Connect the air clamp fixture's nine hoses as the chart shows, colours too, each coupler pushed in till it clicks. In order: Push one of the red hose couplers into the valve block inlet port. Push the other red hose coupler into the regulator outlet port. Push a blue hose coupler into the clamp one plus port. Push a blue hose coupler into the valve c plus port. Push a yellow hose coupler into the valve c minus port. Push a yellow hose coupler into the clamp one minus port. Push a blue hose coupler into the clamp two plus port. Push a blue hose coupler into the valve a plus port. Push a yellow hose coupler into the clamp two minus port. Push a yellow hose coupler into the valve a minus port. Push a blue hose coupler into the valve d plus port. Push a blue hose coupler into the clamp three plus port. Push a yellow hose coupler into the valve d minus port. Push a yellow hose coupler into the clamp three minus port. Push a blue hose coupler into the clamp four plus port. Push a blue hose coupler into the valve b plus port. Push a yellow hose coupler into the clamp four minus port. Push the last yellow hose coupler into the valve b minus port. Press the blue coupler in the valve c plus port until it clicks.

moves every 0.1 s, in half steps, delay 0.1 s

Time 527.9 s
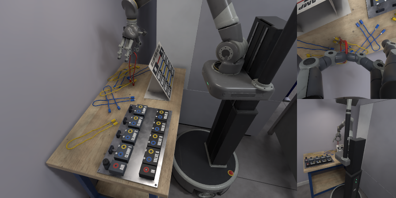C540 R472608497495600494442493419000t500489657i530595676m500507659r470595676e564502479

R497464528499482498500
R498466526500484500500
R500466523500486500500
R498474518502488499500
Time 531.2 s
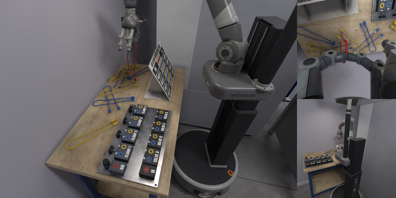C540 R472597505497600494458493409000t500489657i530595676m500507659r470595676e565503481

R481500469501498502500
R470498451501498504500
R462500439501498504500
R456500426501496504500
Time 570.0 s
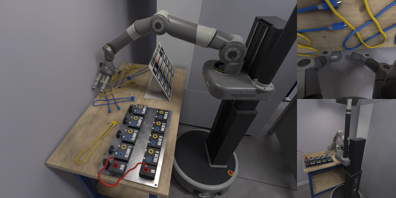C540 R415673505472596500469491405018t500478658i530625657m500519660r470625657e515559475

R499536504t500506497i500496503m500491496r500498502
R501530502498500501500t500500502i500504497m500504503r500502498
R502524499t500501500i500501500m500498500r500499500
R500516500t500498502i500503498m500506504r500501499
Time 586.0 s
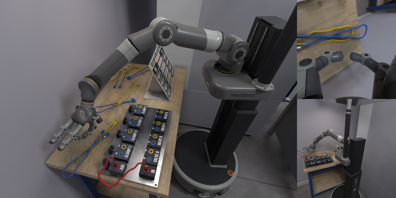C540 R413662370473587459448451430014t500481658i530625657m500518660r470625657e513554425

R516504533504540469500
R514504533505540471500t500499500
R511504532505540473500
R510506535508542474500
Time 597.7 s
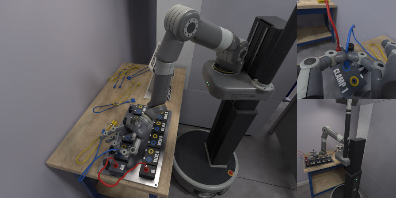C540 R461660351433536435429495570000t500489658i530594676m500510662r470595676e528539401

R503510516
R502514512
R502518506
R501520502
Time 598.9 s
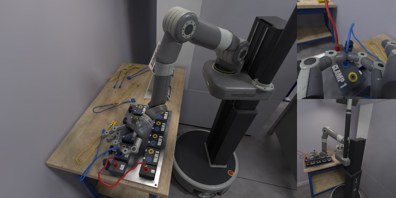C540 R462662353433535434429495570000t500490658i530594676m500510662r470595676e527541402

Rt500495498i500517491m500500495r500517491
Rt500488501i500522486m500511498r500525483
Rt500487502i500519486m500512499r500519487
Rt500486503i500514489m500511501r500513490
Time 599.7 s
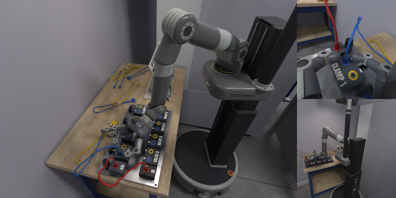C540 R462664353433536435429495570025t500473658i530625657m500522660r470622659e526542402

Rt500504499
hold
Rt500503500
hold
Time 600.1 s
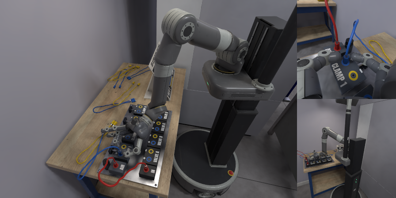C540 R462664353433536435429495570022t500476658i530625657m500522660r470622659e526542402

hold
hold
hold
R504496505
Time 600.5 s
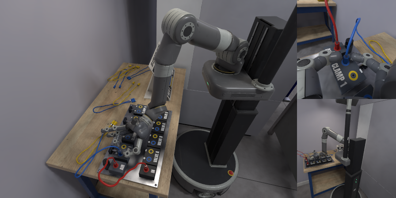C540 R462664353433536435429495570021t500477658i530625657m500521660r470622659e526542402

R510492509
R519484517
R523476524503500501500
R521470531509502501500e524460502
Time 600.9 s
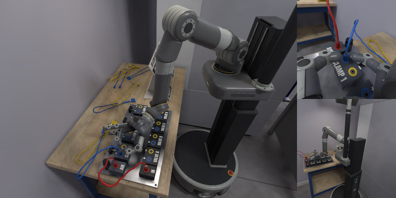C540 R465662356433536435429495570021t500477658i530625657m500521660r470622659e527540403

R512470536515504501500e535452492
R497470533528506503500
R479474531541508503500
R468476530549508502500
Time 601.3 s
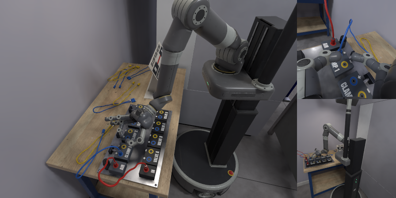C540 R467656363431543442431485571021t500477658i530625657m500521660r470622659e535529402

R462480530552508499500
R458484531555506494500
R456488532556502489500e555480464
R454490533552500486500e538492470
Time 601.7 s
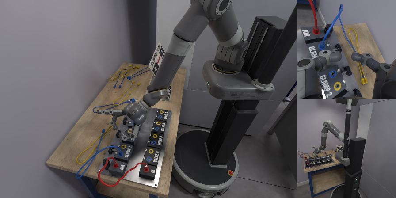C540 R457652371430564468433457560021t500477658i530625657m500521660r470622659e548520395

R451494536551498482500e514500487
R450496538549494477500e485504512
R448498539545490472500e459506535
R447502542542486469500e439516555
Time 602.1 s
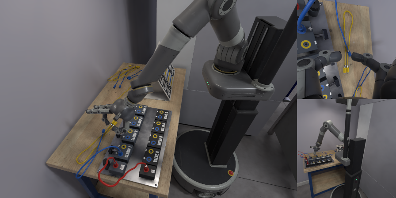C540 R447651379441581492424448539021t500477658i530625657m500521660r470622659e551519394

R450510538535484467500e426530561
R454524537530482464500e417548560
R457536534524478460500e415568553
R460546531518476460500r500503497e417586548
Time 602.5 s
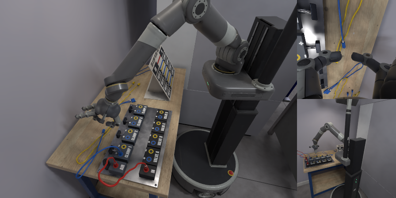C540 R437655388464593509408463515021t500477658i530625657m500521660r470622659e535526406

R464552529512474460500e423598541
R472552524505478466500
R480548515500484477500
R490538508501492489500
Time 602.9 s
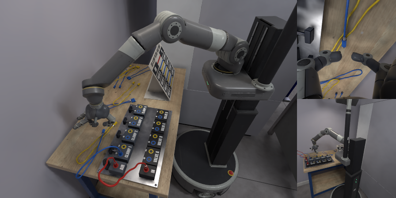C540 R430667394489599512401490496021t500477658i530625657m500521660r470622659e519546415

R497524503r500504496
R501510502500500500500
R500502500
hold
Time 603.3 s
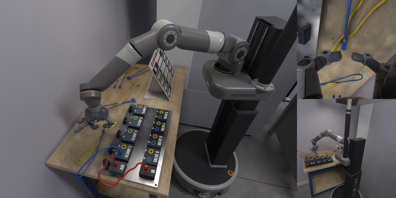C540 R429671395492599512400493494021t500477658i530625657m500521660r470622659e515554416

hold
hold
hold
R502512482m500499500r500502498
R505524466500502500500t500504498i500497502m500493497r500501499
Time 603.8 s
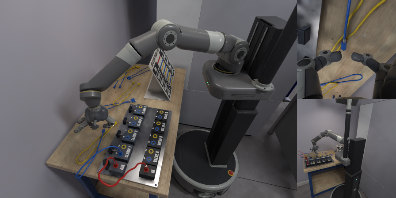C540 R429672394492599512400493494021t500477658i530625657m500521660r470622659e515554416

R506530462500504500500t500503500i500499500m500497500r500503497
R503532472500504500500t500505498i500498501m500493497r500502498
R501530485t500510495i500495504m500486493r500499501
R501526496t500500499i500502499m500498500r500504497
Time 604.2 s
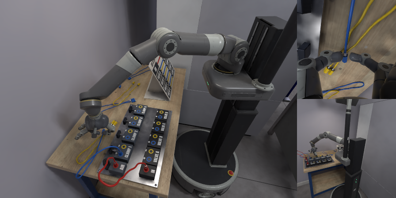C540 R430678387493599512400493497011t500481657i530622658m500515658r470620661e515560411

R500518500t500498502m500505504
R500510500
R500504500r500504497
hold
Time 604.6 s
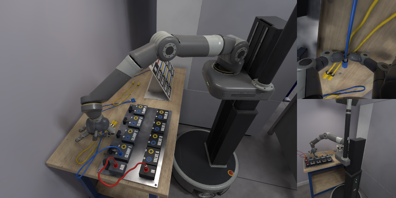C540 R430682387493599512400493496012t500481657i530625657m500516660r470622659e515564411

Rr500502498
hold
Rt500505500m500496500
R500496500m500495500
R499494498t500505500m500495500
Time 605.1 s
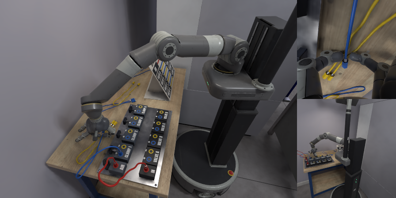C540 R430682387493599512400493496013t500481658i530625657m500517660r470625657e514564411

Rt500504500m500495500
Rt500504500m500495500
R500498500m500494500
Rt500505499m500494499
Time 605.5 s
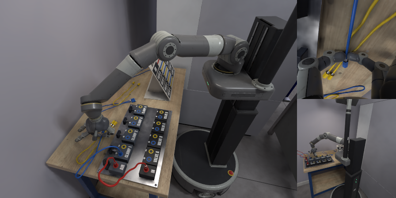C540 R430681386493599512400493496002t500486658i530625657m500512661r470625657e515563410

Rt500503498m500493496r500499501
Rt500511493i500497503m500483489r500494505
Rt500516489i500493506m500474481r500493506
Rt500518488i500492506m500472479r500493506
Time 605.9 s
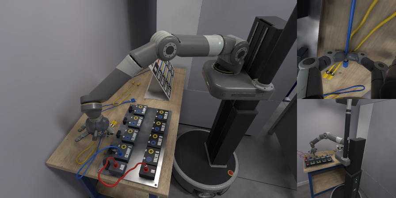C540 R430681386493599512400493496000t500487659i530624657m500510661r470624658e515563410

R502494499i500492506r500492506
R502488499t500514491i500492506m500477483r500492506
R500480500t500510494i500492505m500481488r500492506
R501474502t500509494i500492505m500483489r500492505
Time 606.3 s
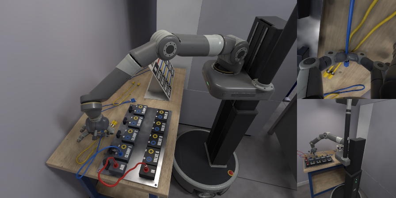C540 R430680386492599512400493496000t500489658i530614665m500509661r470614666e515562411

R501468502i500492505r500492505
R500462500t500510494i500492505r500493504
R500466500t500508495i500492505m500485491r500493504
R500478500i500492504r500494503
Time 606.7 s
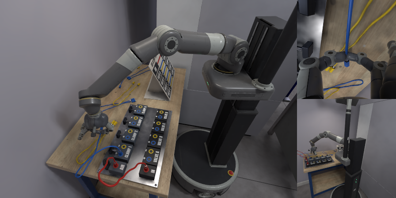C540 R430673386492599512400493496000t500488658i530604672m500509661r470605672e516557411

R500490500r500495502
hold
Ri500497501r500496501
Rr500497501
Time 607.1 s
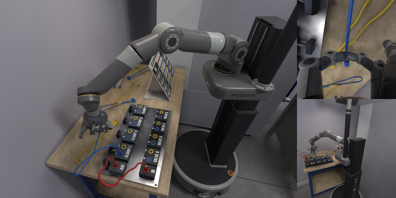C540 R430670386493599512400493496000t500488658i530597675m500509661r470598675e517556411

hold
hold
hold
hold
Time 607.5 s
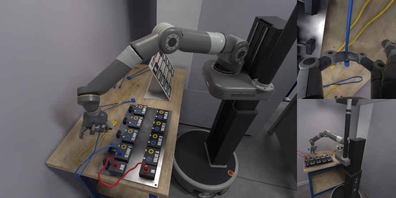C540 R430670386493599512400493496000t500488658i530594676m500509661r470595676e517556411

hold
hold
hold
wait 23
R519484500501502510500
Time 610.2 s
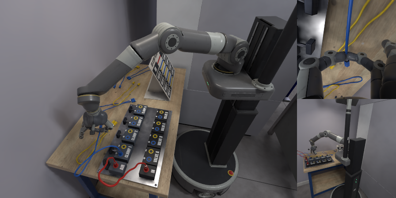C540 R430670386493599512400493496000t500488658i530594676m500509662r470595676e517556411

R538466500501504521500
R552450499498504526500t500510494m500483488
R559450501496504525500t500512493m500480486
R560452503496504525500t500513492m500477484
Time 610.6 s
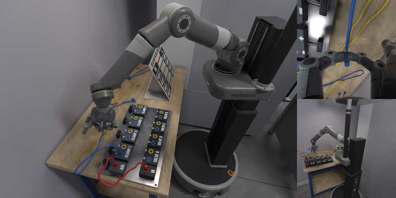C540 R439662386478597512403478499000t500488658i530594676m500509662r470595676e525539409

R566456503491504524500r500499501
R578462500485502524500
R588470504478500522500t500511493i500498501m500481487r500497501
R597484505470498517500t500508495m500485490
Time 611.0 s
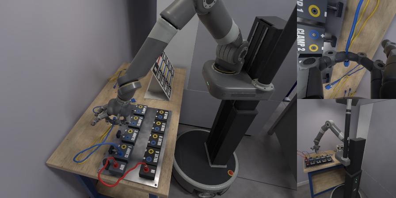C540 R454653386459591503409459504000t500488658i530594676m500509661r470594676e542518406

R602494507464496512500t500509495i500499500m500484490r500499500
R603500509458494506500r500501500e523458562
R602502507451492500500t500511493i500501499m500481487r500502499e496470588
R595502505449492492500t500513492m500479485e482484589
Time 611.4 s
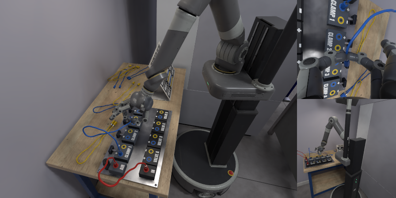C540 R476651387452584476412454515000t500488658i530593677m500509662r470593677e554506413

R588498504449492486500t500514491m500476483e474496583
R581494502449490482500t500516490i500501500m500474481e467504581
R573492502452490478500t500517488m500472478e462514581
R567492504454492478500e458522576
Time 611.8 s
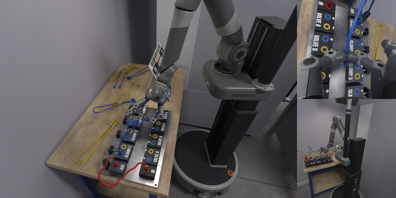C540 R496650387462573444408471524000t500489658i530594676m500509661r470594676e550504429

R560494503456492477500
R543504496466492482500m500471478
R525520492476494487500
R509530489487496492500t500516489m500473480
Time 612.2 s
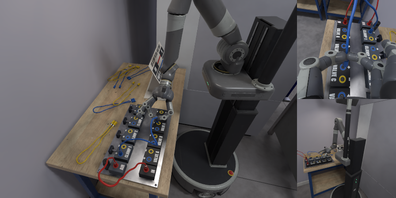C540 R508649386474560424404491525000t500489658i530594676m500509661r470594676e542509443

R499532485t500515490i500499501m500475482r500499501
R496526489t500511493i500496502m500480487r500496502
R498516494t500509494m500484491r500497502
Rt500510493i500499500m500483489r500499500
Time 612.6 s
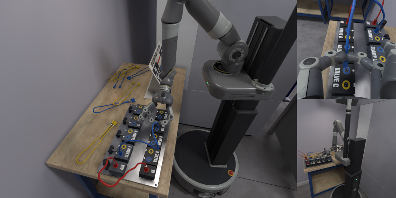C540 R508655384477557421403495524000t500488659i530593677m500509661r470593677e534517444

Rt500511492i500501499m500482488r500502499
R500500500i500502499
Rt500512492i500502499m500481487
hold
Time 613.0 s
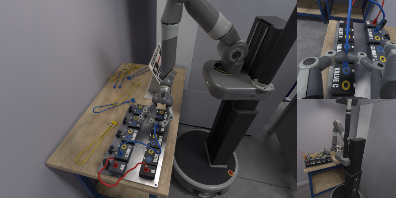C540 R508655383477557421403495524000t500488659i530593677m500509662r470593677e533517444

Rt500513492m500480487r500501500
R499502503t500513491i500501500m500479486
R496508506
R492514507t500514491m500478485
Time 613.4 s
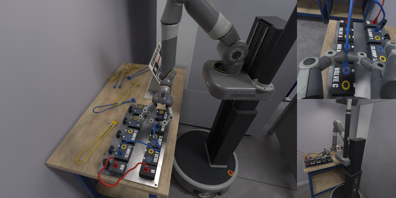C540 R508656384477557421403495524000t500488659i530594676m500509662r470594677e533518444

R493518509
R496516506t500514490
R499512503t500515490m500477484
R500510500
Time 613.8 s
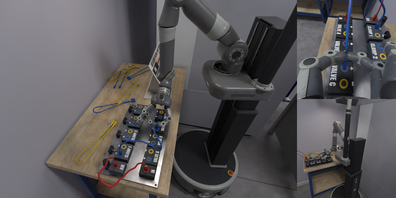C540 R506659385477557421403495524000t500488659i530594677m500509662r470594677e530521445

R500508500m500476483
R500506500
R500506500t500516489m500475482
R502504506e496508495
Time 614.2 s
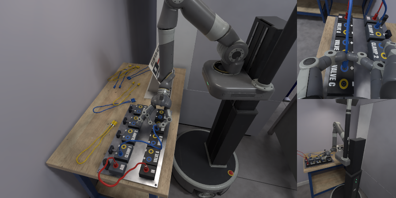C540 R506661385477557421403495524000t500488659i530594677m500509662r470594677e528523446

R505502513m500474481
R507502519t500518487m500472479
R508504523t500519487m500471478
R505508521
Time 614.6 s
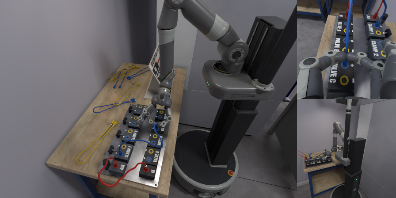C540 R507661387477557421403494524000t500488659i530594677m500509661r470594677e528523446

R502514512
R499518504
R499522503
R498518501
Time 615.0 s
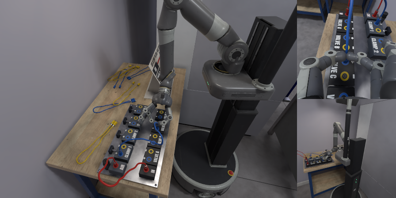C540 R508662390477557421403494524000t500488659i530594677m500509661r470594677e527524447

R501516502
hold
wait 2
Rt500514489i500505498m500476483r500505497
Rt500503495i500517491m500492492r500517491
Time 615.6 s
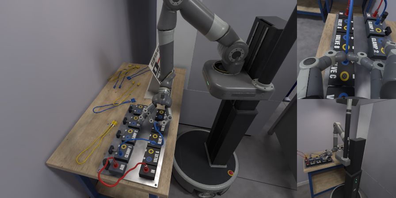C540 R508662390477557421403494524000t500488659i530595676m500509661r470594677e527525448

Rt500492499i500522486m500508498r500522487
Rt500489500i500518488m500512500r500520487
Rt500488502i500515489m500513502r500515488
Ri500510492m500513504r500510492
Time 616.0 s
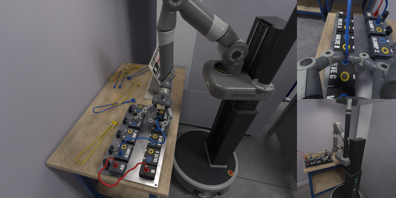C540 R508663389477557421403494524009t500481657i530616664m500513656r470617663e526525447

Rt500497501i500506495m500513506
Rm500503502
Ri500503497m500498500
Rm500496499
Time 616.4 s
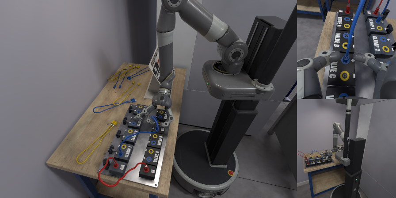C540 R508664390477557421403495524025t500476658i530622659m500525661r470625657e526526448

hold
hold
Rm500499500
hold
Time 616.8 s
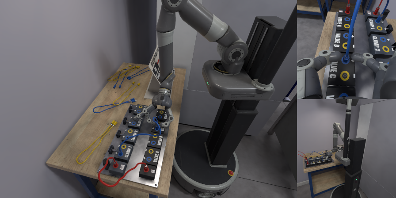C540 R508664390477557421403495524022t500476658i530622659m500522660r470625657e526526448

Ri500504496
hold
R501496504t500500499
R503490509
